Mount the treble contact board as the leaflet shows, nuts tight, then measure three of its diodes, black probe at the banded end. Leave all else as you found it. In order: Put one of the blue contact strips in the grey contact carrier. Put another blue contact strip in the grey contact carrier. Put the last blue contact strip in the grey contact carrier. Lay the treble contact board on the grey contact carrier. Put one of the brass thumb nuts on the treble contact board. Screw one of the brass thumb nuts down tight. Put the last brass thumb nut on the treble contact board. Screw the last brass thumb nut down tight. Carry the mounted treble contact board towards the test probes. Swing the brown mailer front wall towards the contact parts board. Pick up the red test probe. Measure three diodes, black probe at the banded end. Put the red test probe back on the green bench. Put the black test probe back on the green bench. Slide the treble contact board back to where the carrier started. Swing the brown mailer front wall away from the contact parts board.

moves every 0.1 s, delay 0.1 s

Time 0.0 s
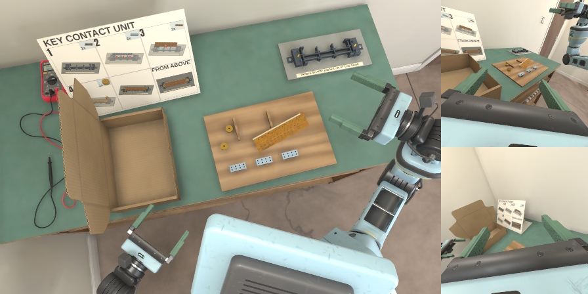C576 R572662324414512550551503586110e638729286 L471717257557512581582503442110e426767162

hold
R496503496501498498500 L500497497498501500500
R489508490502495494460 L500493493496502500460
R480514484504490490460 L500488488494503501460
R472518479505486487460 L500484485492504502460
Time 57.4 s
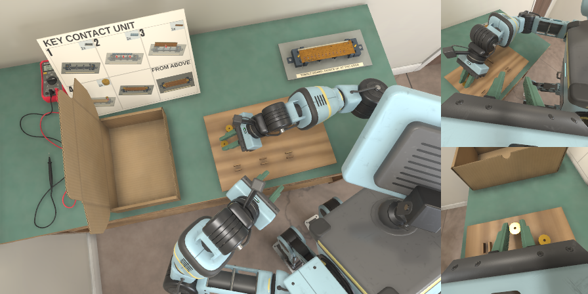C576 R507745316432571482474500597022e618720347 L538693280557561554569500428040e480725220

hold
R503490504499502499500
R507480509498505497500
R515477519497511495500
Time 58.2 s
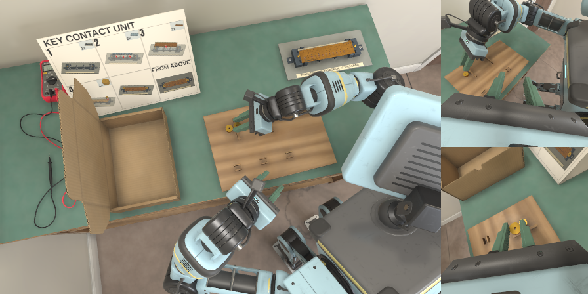C576 R518735331438578495505510599022e624712352 L538693280557561554569500428040e480725220

R541497550500529493500e528484513
R543500551504528494500
R544500551507526496500
R544502551509525497500
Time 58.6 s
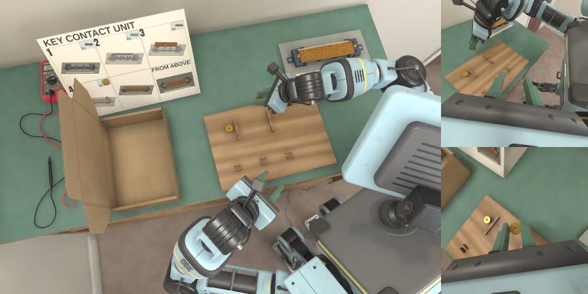C576 R536733354449583522547505588022e636705358 L538693280557561554569500428040e480725219

R544503551509525498500
R543502551508525500500
R542500551507525502500
R541501550505526503500e525500504
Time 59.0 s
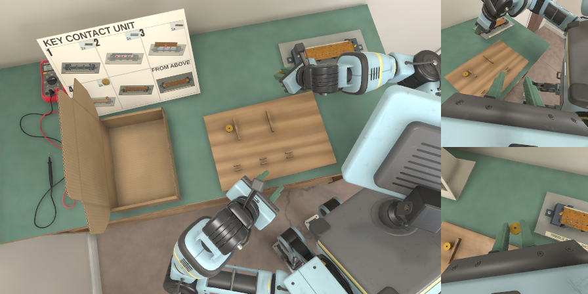C576 R557734380465578552579495561022e652704362 L538693280557561554569500428040e480725219

R539504549505525504500e523502503
R534508542505521505500e518505502
R526512533504517505500
R517516522503512503500
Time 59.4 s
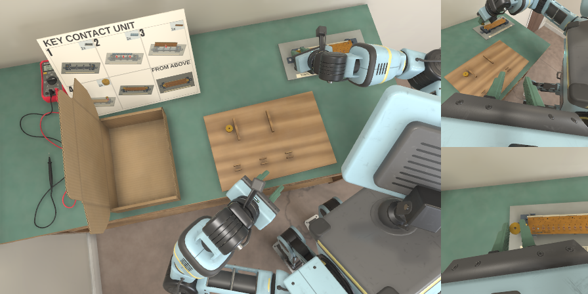C576 R571736397478573565594498534022e659705363 L538693280557561554569500428040e480725220

R509518511502506502500
R504511504501502501500
hold
hold
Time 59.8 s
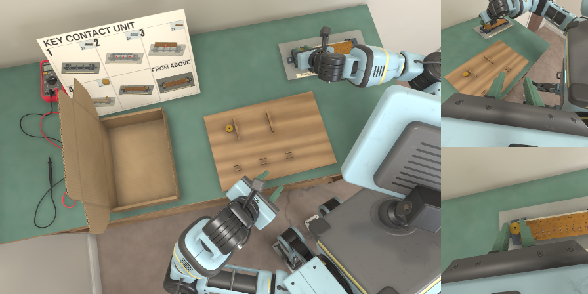C576 R574742402481571568597500526022e662709363 L538693280557561554569500428040e480725220

hold
R499506500
R499511501
R499511501
R500507500
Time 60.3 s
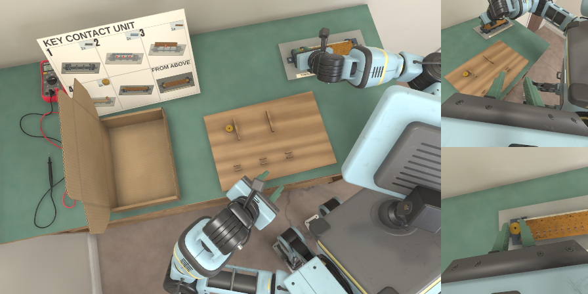C576 R574745402481571568597500526022e661711363 L538693280557561554569500428040e480725220

R500505500
R500505500
hold
hold
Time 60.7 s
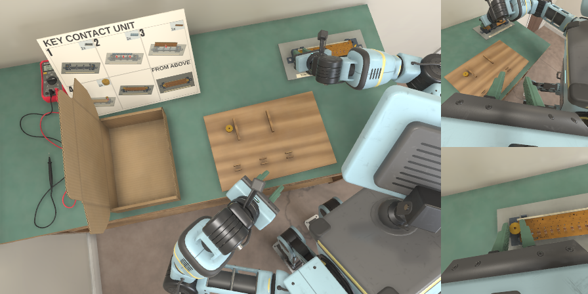C576 R574747402481571568597500526022e661712363 L538693280557561554569500428040e480725220

hold
hold
R499500500500500500512
hold
hold
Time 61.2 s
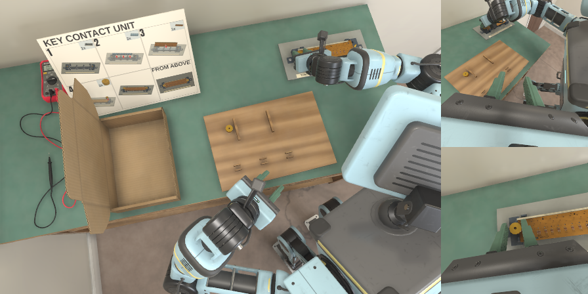C576 R574747402481571568597500526034e661712363 L538693280557561554569500428040e480725220

hold
R501500500499500499500
R501501500496499498500
R500501500492498497500
R500502500488498496500
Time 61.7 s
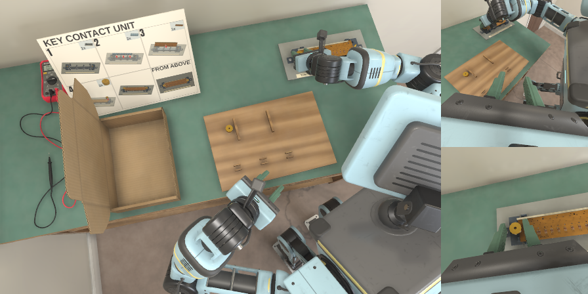C576 R574747402482573566596499526034e661712363 L538693280557561554569500428040e480725220

R500502499485497495500
R499502499484497495500
R500502499484497495500
R500502498484496495500
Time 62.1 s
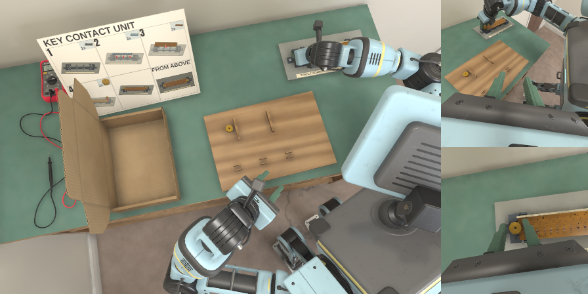C576 R574748401486586549595498531034e658710363 L538693280557561554569500428040e480725220

R500501498484496495500
R501501499484497494500
R501501498484497494500
R500500498485497495500
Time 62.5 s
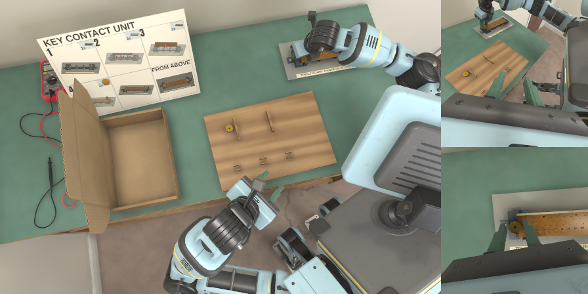C576 R574749401492596526593498536034e651708362 L538693280557561554569500428040e480725220

R500500499486497495500
R501500499488497496500
R500500498491498497500
R500500499495499498500
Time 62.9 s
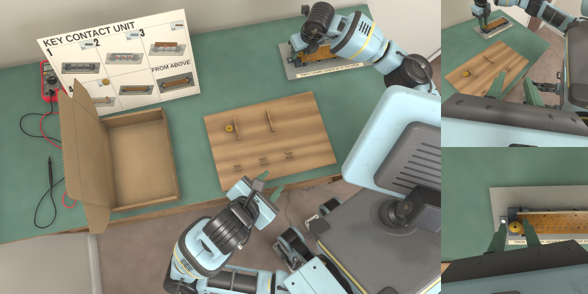C576 R574749400499600503591500541034e639706359 L538693280557561554569500428040e480725220

hold
hold
hold
hold
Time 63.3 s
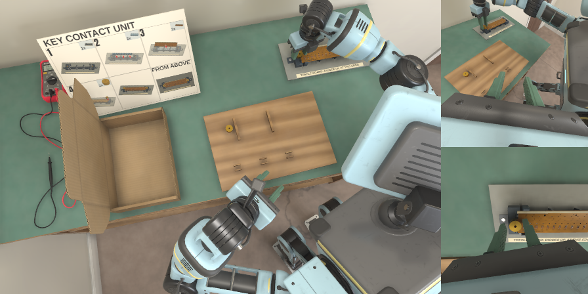C576 R574749400500600500591500542034e638706359 L538693280557561554569500428040e480725220

R500500501
R501500501
hold
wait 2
R500499500500521500466
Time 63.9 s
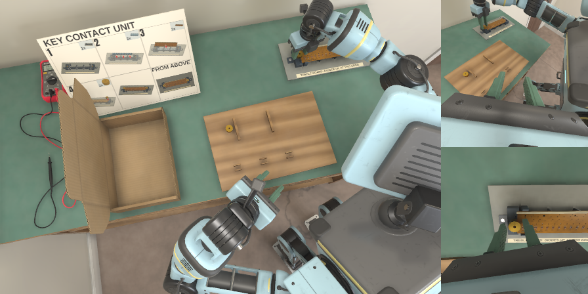C576 R575749400500600500591500542034e638706359 L538693280557561554569500428040e480725220

R501499500500541500500
R501499500500548500500
R501500500500548500500
R500500500500548500500
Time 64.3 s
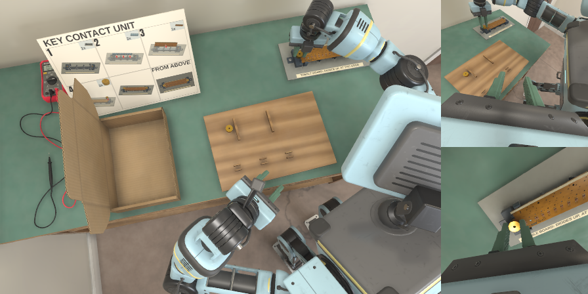C576 R575749400500600500599500484022e638706359 L538693280557561554569500428040e480725220

R500500500500548500500
R500500500500548500500
R501500500500548500500
R501500500500548500500
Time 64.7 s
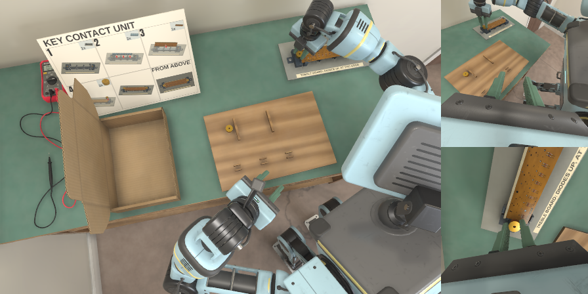C576 R575749400500600500555500417022e638707359 L538693280557561554569500428040e480725220

R501500500500548500500
R500500500500548500500
R500500500500541500510
R500500500500504500500
